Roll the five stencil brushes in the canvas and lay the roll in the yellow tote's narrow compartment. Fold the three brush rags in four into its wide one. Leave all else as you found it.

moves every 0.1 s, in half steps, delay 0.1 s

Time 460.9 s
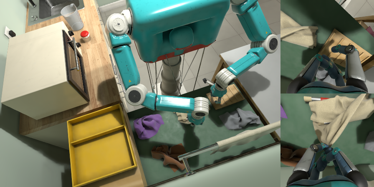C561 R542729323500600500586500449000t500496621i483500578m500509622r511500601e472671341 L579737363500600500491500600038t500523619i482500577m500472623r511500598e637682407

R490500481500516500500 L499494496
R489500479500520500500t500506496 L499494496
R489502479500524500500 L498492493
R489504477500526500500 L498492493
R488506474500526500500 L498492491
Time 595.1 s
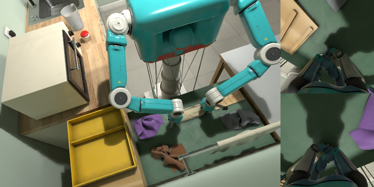C561 R518750332500600500464500593000t500498618i483500578m500511624r511500601e454664335 L565750351497599510536511407000t500510625i482500577m500499618r511500598e623663376

hold
Rt500504496
hold
hold
Rt500505496
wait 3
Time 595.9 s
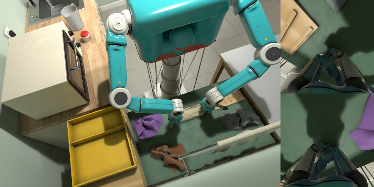C561 R518750332500600500464500593000t500499617i483500578m500510623r511500601e454664335 L565750351497599510536511407000t500510625i482500577m500499618r511500598e623663376

Rt500505497
hold
hold
Rt500504497
Rt500504498
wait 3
Rt500503499
hold
Rt500504497
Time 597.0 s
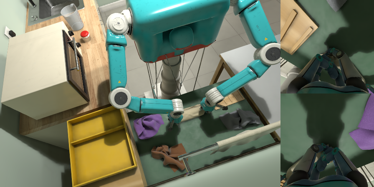C561 R518750332500600500464500593000t500499618i483500578m500511624r511500601e454664335 L565750351497599510536511407000t500510625i482500577m500499618r511500598e623663376

hold
hold
Rt500504496
hold
Rt500505496
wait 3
R500492502 L500494502
R500490502t500504497 L498490501
R500488502 L498488500
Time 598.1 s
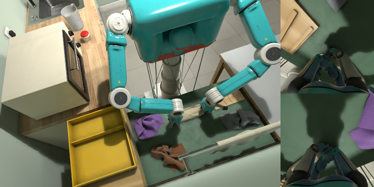C561 R518750333500600500464500593000t500499617i483500578m500511623r511500601e453664335 L564749351497599510536511407000t500510625i482500577m500499618r511500598e623663376

R500486502 L500486500
R501484502t500504498 L500484502
R501482504 L498484501
R501482504 L498484501
R499484504t500503499 L498484500
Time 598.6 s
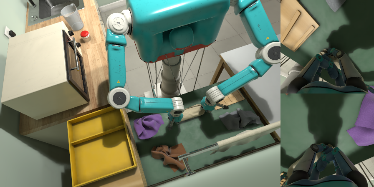C561 R518746333500600500464500593000t500499617i483500578m500511624r511500601e453662334 L564746351497599510536511407000t500510625i482500577m500500618r511500598e624661376

R499484504 L500484500
R500486502 L500486500
R501488502t500504497 L500488502
R501488502t500504496 L498488501
R500492502
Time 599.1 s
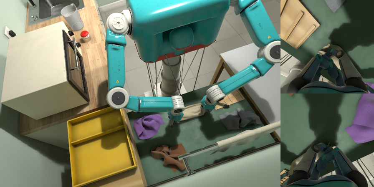C561 R519743333500600500464500593000t500499618i483500578m500511624r511500601e452661333 L564743351497599510536511407000t500510625i482500577m500500618r511500598e625659375

hold
Rt500505496
hold
hold
hold
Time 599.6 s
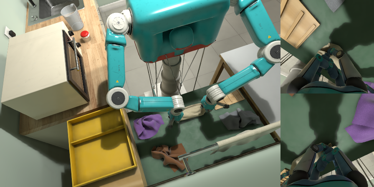C561 R518743333500600500464500593000t500499617i483500578m500511624r511500601e452661333 L564743351497599510536511407000t500510625i482500577m500500618r511500598e625659375

Rt500504497
hold
Lt500506501m500494503
Rt500504498 Lm500496500
R500496502 Lt500506501
Lt500506500m500496500
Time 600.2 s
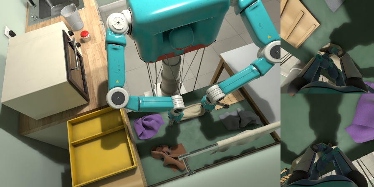C561 R518743334500600500464500593000t500499617i483500578m500511624r511500601e452661333 L564743351497599510536511407006t500516626i482500577m500496618r511500598e625659375

Lt500506500m500496500
Rt500503499 Lt500506500
Lt500506500m500496501
Lt500506500m500495501
Lt500506500m500495502
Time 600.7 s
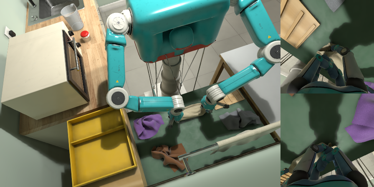C561 R518743334500600500464500593000t500499618i483500578m500511624r511500601e452661333 L564743351497599510536511407020t500524626i482500577m500491619r511500598e625659375

Rt500504497 Lt500506500m500495502
Lt500506500m500495502
Lt500506499m500495501
Lt500506499m500495501
L501496502500498500500t500506499m500495501
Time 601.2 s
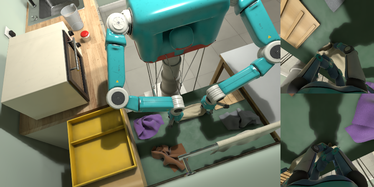C561 R518743334500600500464500593000t500499617i483500578m500511624r511500601e452661333 L564743351497599510536511407037t500534625i482500577m500484621r511500598e625659375

Rt500504497 L503490503500490502500t500506499m500495501
L505484503499482504500t500504499m500495501
L507484504497480505500t500501499m500495501
L507484506497480505500t500499499m500495501
L505482505497478505500t500498499m500495501
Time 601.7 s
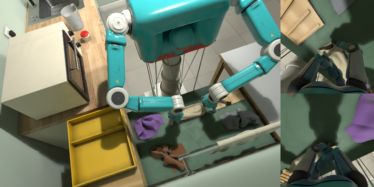C561 R518743334500600500464500593000t500499617i483500578m500511624r511500601e452661333 L565740351492599508549511414047t500538624i482500577m500478622r511500598e630659377

L507482506497476505500m500495501
L507486506499476506500m500495500
L507488506499474506500m500495500
Rt500503498 L507492506498472508500m500495500
L507494504498474508500m500494501
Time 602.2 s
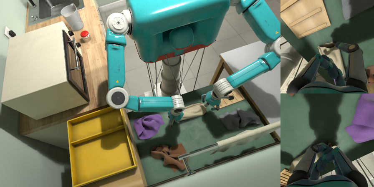C561 R518743334500600500464500593000t500500617i483500578m500511624r511500601e452661333 L567737352485599503568513428052t500536623i482500577m500471623r511500598e636659382

Rt500503499 L503496503499486504500m500494501
Lm500494500
Rt500502499
Lt500499499
Rt500504497 L501498502500496502500t500513500i517500533m500505500r480500520
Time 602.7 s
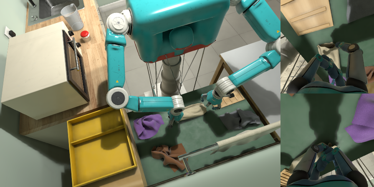C561 R518743334500600500464500593000t500499618i483500578m500511624r511500601e452661333 L567736352483599502572514432059t500536623i482500577m500464623r511500598e637660383

Rt500504496 L505498503500484506500t500509500i571500550m500505500r424500527
L507498504503474513500t500509500i614500529r394500507
L509498506502470515500t500505500m500505500
L509498506502468515500t500504500m500505500
L509500504502466515500t500501500
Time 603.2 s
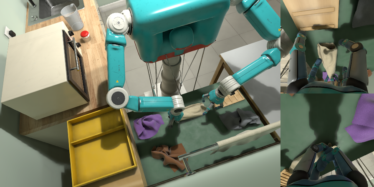C561 R518743334500600500464500593000t500499617i483500578m500511624r511500601e452661333 L569736353472596498584523451064t500548623i589500615m500471623r410500613e643662390

L509500506502466515500t500496500
L507500506502468515500t500492500
L505500505502468515500t500492500
L501500504504470516500t500489500
L501500502507472514500t500488500
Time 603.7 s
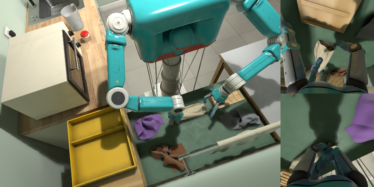C561 R518743334500600500464500593000t500499617i483500578m500511624r511500601e452661333 L570737354460591491591537480053t500540623i596500609m500473623r404500608e647666399

Rt500504498 L500502502509472515500t500488500
L499506504509474515500t500498499m500504499
L501508502509476513500t500501500m500500501
L500508502509478513500t500497499m500503499
Rt500503499 L500508502510480511500t500490498i499500501m500509497r503500503
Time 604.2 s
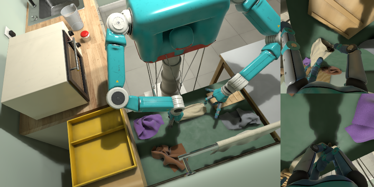C561 R518743334500600500464500593000t500499617i483500578m500511624r511500601e452661333 L570739354451587489587550506044t500532623i596500609m500474623r404500608e648670405

L498508501508480510500t500485496i496500504m500516493r505500504
L498508501508482510500t500499501i500500499m500497501r499500500
L498508501508482510500i501500499
Rt500504497 L497508503506484510500
L497506503504486507500
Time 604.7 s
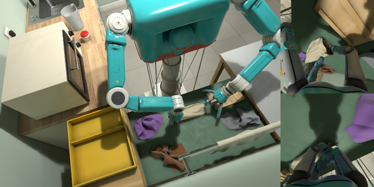C561 R518743334500600500464500593000t500499618i483500578m500511624r511500601e452661333 L569742354445583486579556525037t500526623i596500609m500476623r404500609e648673409

L498504501503492505500
hold
hold
Rt500504497 L495504503498500508500
L488510505496500517500
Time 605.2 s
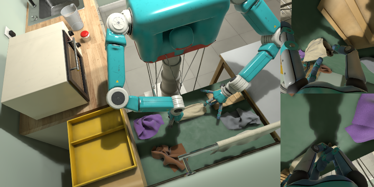C561 R518743334500600500464500593000t500499617i483500578m500511624r511500601e452661333 L569743354442580485575560528040t500527624i596500609m500474623r404500608e647674411

L484512504495500521500
L485510502493500521500
L481506501495500513500e491510504
L478502498
L478500496
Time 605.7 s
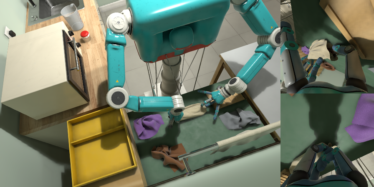C561 R518743334500600500464500593000t500499617i483500578m500511624r511500601e452660333 L563746354431570482566571525040t500527624i596500609m500474623r404500608e645678413

L480500497
Rt500503498 L485498496
L486496497
Rt500503499 L488498499
L490498499
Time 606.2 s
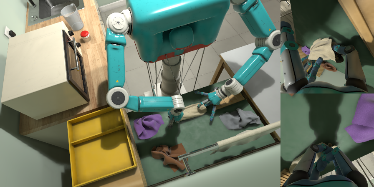C561 R518743334500600500464500593000t500500617i483500578m500511624r511500601e452660333 L559746353431570482566571525040t500527624i596500609m500474623r404500608e643679411

hold
Rt500502499 L498498501
Rt500503497
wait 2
Rt500504497
hold
Lt500494500m500505500
L502496500
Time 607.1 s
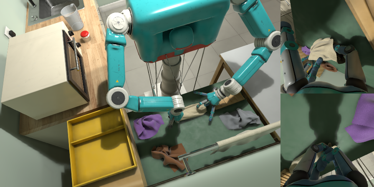C561 R518743334500600500464500593000t500499617i483500578m500511624r511500601e452660333 L558746353431570482566571525040t500527624i596500609m500474623r404500608e642680410

L504496501t500494500m500506500
Lt500494500m500506500
L503498503t500494500m500506500
L503498503t500494500m500506500
L504498501t500494499m500506499
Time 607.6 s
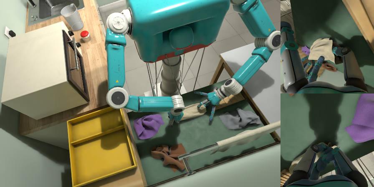C561 R518743334500600500464500593000t500499617i483500578m500511624r511500601e452660333 L559746353431570482566571525022t500517624i596500609m500482624r404500608e643679411

L504496501t500494499m500506499
Rt500503498 L504496501t500494500m500506500
L504498501t500495500
Rt500503499 L504498501t500495500m500505500
Lt500494500m500506500
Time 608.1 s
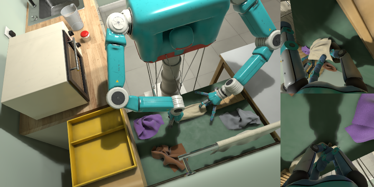C561 R518743334500600500464500593000t500499617i483500578m500511624r511500601e452660333 L560746353431570482566571525007t500509623i596500609m500489624r404500608e643679411

L503496503t500495500m500506500
Lt500495500m500506500
Rt500504497 L501498502t500494499m500508501
Lt500493499m500509500
Lt500494497m500511497
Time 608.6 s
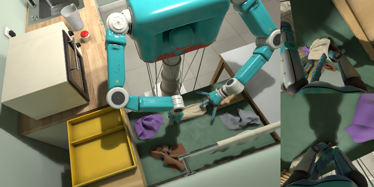C561 R518743334500600500464500593000t500499617i483500578m500511624r511500601e452660333 L561746353431570482566571525000t500505625i596500609m500492628r404500608e644679412

Lt500488493i497500502m500521490r503500503
Lt500481488i495500504m500531482r505500504
Rt500504497 L500498500t500478486i495500504m500534479
Li495500504r505500504
Li495500504r505500504
